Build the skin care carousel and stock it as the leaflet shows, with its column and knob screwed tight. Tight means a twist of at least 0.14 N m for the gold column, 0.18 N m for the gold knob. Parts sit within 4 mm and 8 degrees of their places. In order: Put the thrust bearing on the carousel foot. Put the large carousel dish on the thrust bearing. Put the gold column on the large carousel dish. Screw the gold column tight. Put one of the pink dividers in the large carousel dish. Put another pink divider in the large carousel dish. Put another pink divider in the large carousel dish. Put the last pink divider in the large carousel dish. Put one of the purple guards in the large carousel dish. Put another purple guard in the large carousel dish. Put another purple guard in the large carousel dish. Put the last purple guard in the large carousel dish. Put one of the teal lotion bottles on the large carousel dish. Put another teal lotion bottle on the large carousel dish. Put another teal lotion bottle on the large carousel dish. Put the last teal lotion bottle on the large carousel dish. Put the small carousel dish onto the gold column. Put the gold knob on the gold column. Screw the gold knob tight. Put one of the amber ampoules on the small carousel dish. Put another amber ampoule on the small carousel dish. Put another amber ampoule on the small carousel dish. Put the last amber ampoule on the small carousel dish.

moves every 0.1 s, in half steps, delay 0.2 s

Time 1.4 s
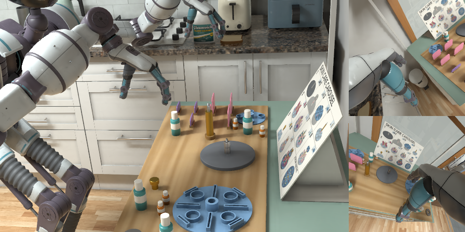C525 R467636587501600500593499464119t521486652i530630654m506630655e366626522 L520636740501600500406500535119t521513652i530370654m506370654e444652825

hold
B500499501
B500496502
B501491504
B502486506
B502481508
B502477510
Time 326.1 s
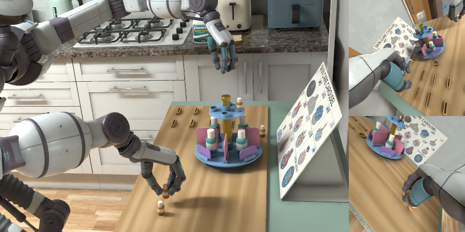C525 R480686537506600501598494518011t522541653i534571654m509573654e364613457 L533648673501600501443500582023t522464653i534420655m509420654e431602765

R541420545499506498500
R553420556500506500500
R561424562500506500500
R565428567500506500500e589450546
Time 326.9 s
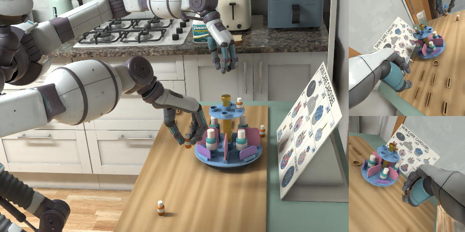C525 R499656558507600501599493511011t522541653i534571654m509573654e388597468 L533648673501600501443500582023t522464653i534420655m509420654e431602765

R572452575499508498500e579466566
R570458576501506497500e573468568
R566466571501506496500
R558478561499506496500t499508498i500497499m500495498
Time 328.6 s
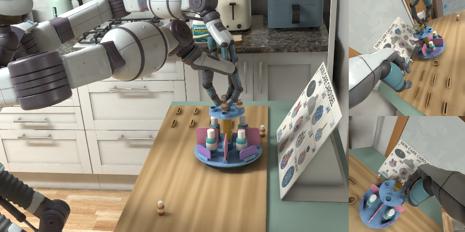C525 R527644588509600500600491501010t521542653i533571654m509573654e421586498 L533648673501600501443500582023t522464653i534420655m509420654e431602765

R503510501499500503500
R500510500
R500510500
R499508498
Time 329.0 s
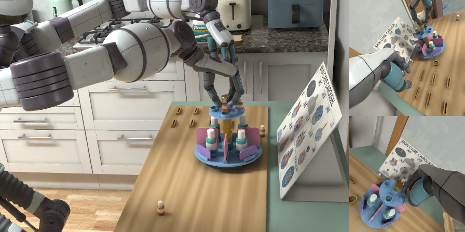C525 R527646588507600501600493501010t521542653i533571654m509573654e422587499 L533648673501600501443500582023t522464653i534420655m509420654e431602765

R500508500
R500508500
R500510500
R500510500
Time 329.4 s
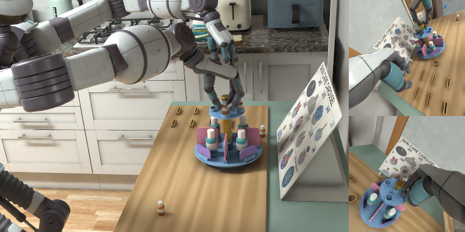C525 R527648588507600500600493501010t521542653i533571654m509573654e422588499 L533648673501600501443500582023t522464653i534420655m509420654e431602765

R500508500
R500504500
R500502500
hold
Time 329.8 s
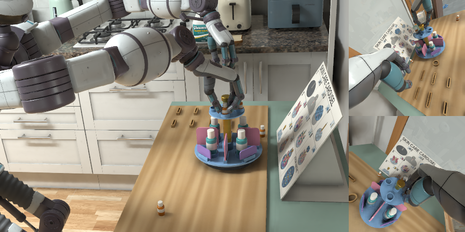C525 R527650588507600500600493501010t521542653i533571654m509573654e423589499 L533648673501600501443500582023t522464653i534420655m509420654e431602765

hold
Rt500505499i500498500m500497499
Rt501500500i500499500m500499500
Rt500499500i500501500m500501500
hold
Rt500499500i500502500m500501500
Ri500502500m500502500
Rt500495500i500506500m500506500
Ri500507500m500506500
Rt500497500i500505500m500504500
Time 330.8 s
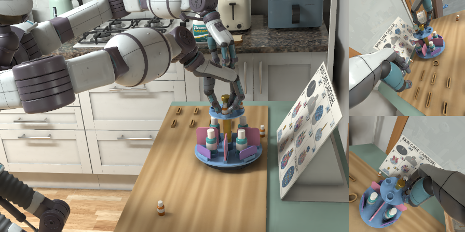C525 R527650588507600500600493501014t521539653i534573655m509575655e423589499 L533648673501600501443500582023t522464653i534420655m509420654e431602765

Rm500501500
R499486498t501501500e496490499
R496464495e492476501
R489448485
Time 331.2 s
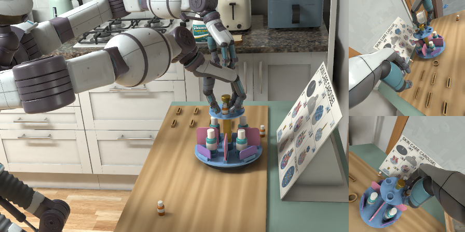C525 R527650588507600500600493501024t521535653i534579655m509580655e423589499 L533648673501600501443500582023t522464653i534420655m509420654e431602765

R475446470500498500500
R461464452501496502500
R448480433501494502500
R438500422501494502500
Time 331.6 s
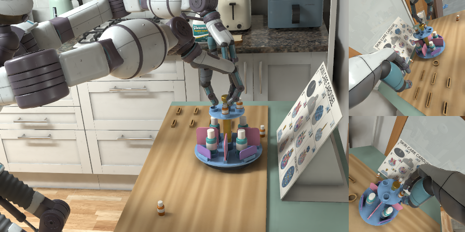C525 R525642585507600500600493502023t522536653i534579655m509580655e419585496 L533648673501600500443500582023t522464653i534420655m509420654e431602765

R434516417501494502500e418520424
R432530417501494502500e415524427
R432538417501492502500e414532432
R433542421501492502500e413538436
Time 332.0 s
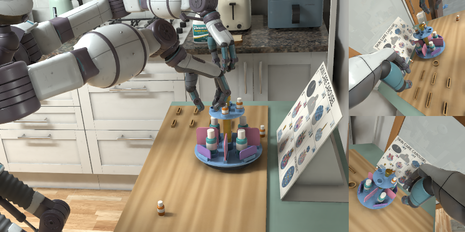C525 R513640570507600501600493506023t522536653i534579655m509580655e405587482 L533648673501600500443500582023t522464653i534420655m509420654e431602765

R435548420501494502500e413542443
R438554422501494502500e413542449
R439558424501494502500
R440560427501494502500
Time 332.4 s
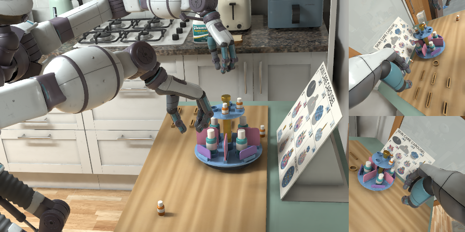C525 R499649553507600501599493511023t522536653i534579655m509580655e386595468 L533648673501600500443500582023t522464653i534420655m509420654e431602765

R440566429501494502500
R446568434
R453568442501496502500
R461566454e445524487
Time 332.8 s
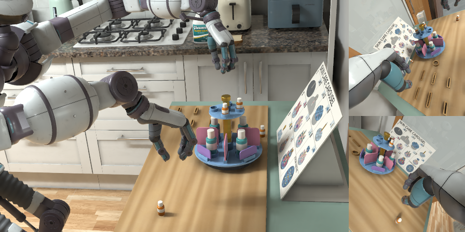C525 R488660539506600502599494515023t522536653i534579655m509580655e368605459 L533648673501600500443500582023t522464653i534420655m509420654e431602765

R471562463498496501500
R479552475
R489542487
R496530493
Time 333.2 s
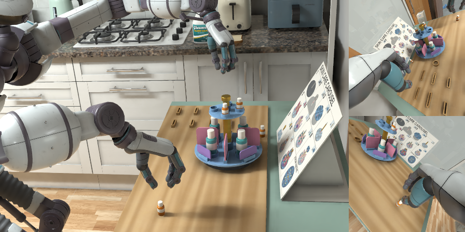C525 R478676527506600501598494518023t522536653i534579655m509580655e355611455 L533648673501600501443500582023t522464653i534420655m509420654e431602765

R499514498
hold
hold
hold
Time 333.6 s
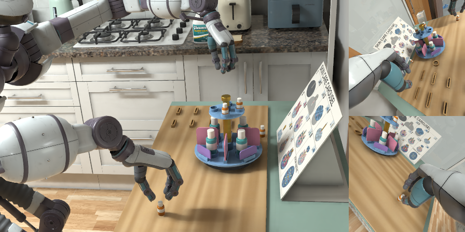C525 R477682525505600501598494519023t522536653i534579655m509580655e353613455 L533648673501600501443500582023t522464653i534420655m509420654e431602765

R498516501t500499500i500501500
R498530501502500499500
R498538501
R500534500
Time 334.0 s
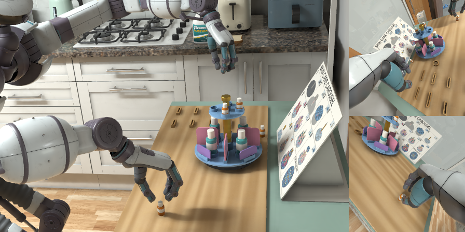C525 R476684525505600501598495519024t522536653i534580655m509580655e354614455 L533648673501600501443500582023t522464653i534420655m509420654e431602765

R498530501
R500522500
R500512500
R500504500
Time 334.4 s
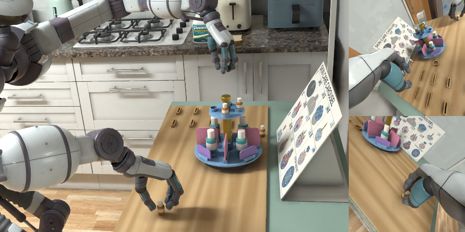C525 R476691525506600502598494519025t521535653i534580655m509580655e354616455 L533648673501600501443500582023t522464653i534420655m509420654e431602765

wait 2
Rt500504500i500496500m500496500
Rt500506500i500495500m500495500
Ri500495500m500495500
Rt500505500i500495500m500495500
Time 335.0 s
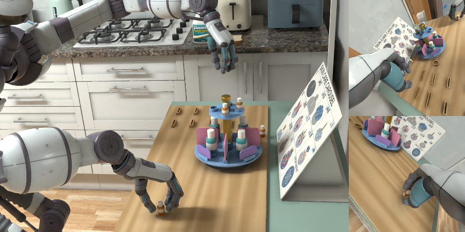C525 R476692525506600502598494519023t521536653i534580655m509580655e354616455 L533648673501600501443500582023t522464653i534420655m509420654e431602765

Rt500505500i500495500m500495500
Rt500500499i500494500m500500499
Ri500494500
Rt500505499i500499500m500497499
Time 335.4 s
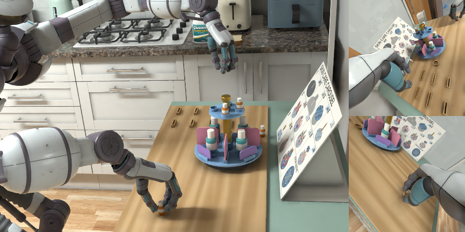C525 R476692525506600502598494519013t522541654i534574655m509575655e354616455 L533648673501600501443500582023t522464653i534420655m509420654e431602765

Rt500510498i499499499m500495499
Rt501511498m500495499
R500494500i499498499
R500482500t500508498i500497498m500495498
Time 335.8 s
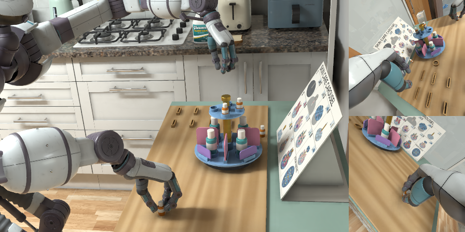C525 R476692525506600502598494519012t521541653i534571655m509574655e354616455 L533648673501600501443500582023t522464653i534420655m509420654e431602765

R500472500
R500474500t500508498m500494498
R500482500
Rt500509498m499494498
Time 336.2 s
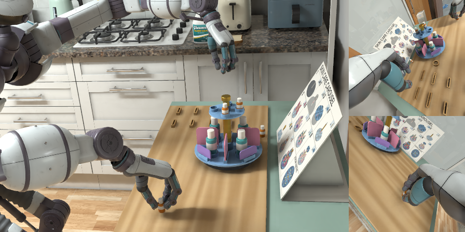C525 R476688525506600502598494519010t522542653i534571654m509574655e354616455 L533648673501600501443500582023t522464653i534420655m509420654e431602765

hold
hold
R504476507e506486500
R510452518t500509497i499497499m500493497e513478506
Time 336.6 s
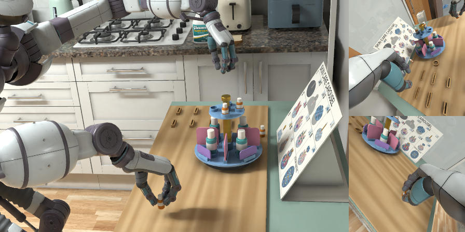C525 R476686525506600502598494519010t522542654i534571654m509574655e353615455 L533648673501600501443500582023t522464653i534420655m509420654e431602765

R522430535t500510497e535470509
R531426549
R544422561497500499500i499496499
R548426568
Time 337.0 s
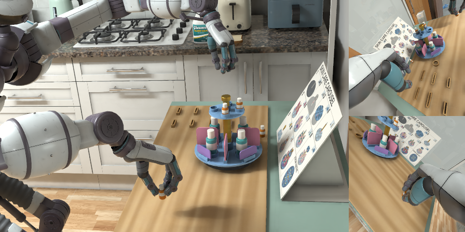C525 R478678529506600502598494519010t522543654i534571654m509574655e356612455 L532648673501600501443500582023t522464653i534420655m509420654e431602765

R549428572
R551432576e584452535
R551434578e583450540
R551438578e583452546
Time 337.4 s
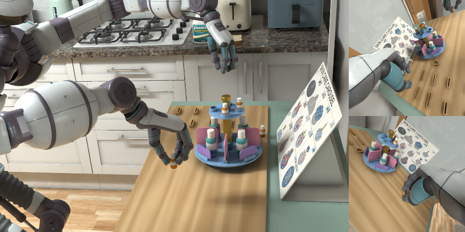C525 R488662542506600501598494519010t522543654i534571654m509574655e372604460 L533648673501600501443500582023t522464653i534420655m509420654e431602765

R552442580e582460549
R555442581499500498500e579456554
R557446582
R557450582
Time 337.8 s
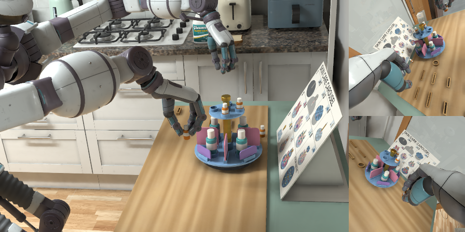C525 R498649559506600501598494519010t522543654i534571654m509574655e389594470 L533648673501600501443500582023t522464653i534420655m509420654e431602765

R556452585
R558456584e572464571
R559460588i499497499m499492496e569466574
R560466590499502496500e568472578
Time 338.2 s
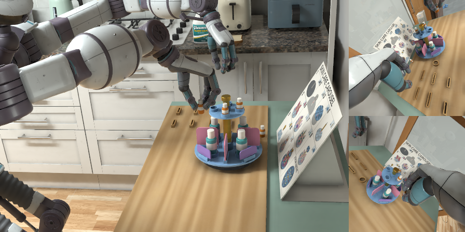C525 R508639574506600501598494519010t522543654i534571654m509574655e405586483 L533648673501600501443500582023t522464653i534420655m509420654e431602765

R560478590e567480581
R558490586e562488578
R549512570e551498565
R539532552
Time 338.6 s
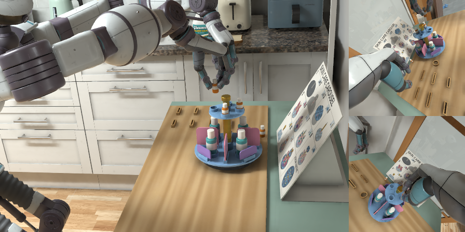C525 R522631595507600500598493518009t522543654i533571654m508573654e420580500 L533648673501600501443500582023t522464653i534420655m509420654e431602765

R523548530
R511556513
R503550503
R500538500
